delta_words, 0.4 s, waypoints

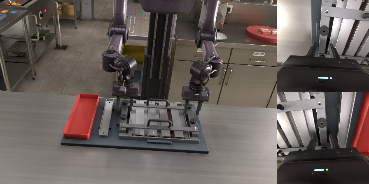R -16 672 954, 1 100 0, -100 1 1, 44. L 285 671 949, 0 100 0, -100 0 0, 44. Base. Camera 739, 3 52 85, 100 -7 0

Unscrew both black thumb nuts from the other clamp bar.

R right 1 down 1 away 57 tipaway 0 L down 2 away 56 tipaway 0 B500500500
